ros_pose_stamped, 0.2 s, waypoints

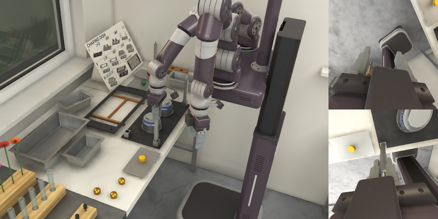R 309 250 957, -1 -1 -100, 0 -100 1, 16. L 77 418 1020, 0 0 -100, 66 -75 0, 60. Base. Camera -205 1460 1861, 31 -77 -55, -92 -39 4
right_pose: {position: {x: 0.3090, y: 0.2500, z: 0.9566}, orientation: {x: 1.000, y: 0.000, z: -0.007, w: 0.005}}
right_gripper: {position: 0.0158}
left_pose: {position: {x: 0.0773, y: 0.4176, z: 1.0203}, orientation: {x: -0.935, y: -0.354, z: -0.003, w: 0.001}}
left_gripper: {position: 0.0600}
base: {forward: 0.0000, left: 0.0000, turn_left: 0.000}

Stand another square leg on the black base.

right_pose: {position: {x: 0.3116, y: 0.2497, z: 0.9539}, orientation: {x: 1.000, y: 0.000, z: -0.004, w: 0.002}}
right_gripper: {position: 0.0096}
left_pose: {position: {x: 0.0778, y: 0.4177, z: 1.0203}, orientation: {x: -0.935, y: -0.354, z: -0.002, w: 0.002}}
base: {forward: 0.0000, left: 0.0001, turn_left: 0.000}
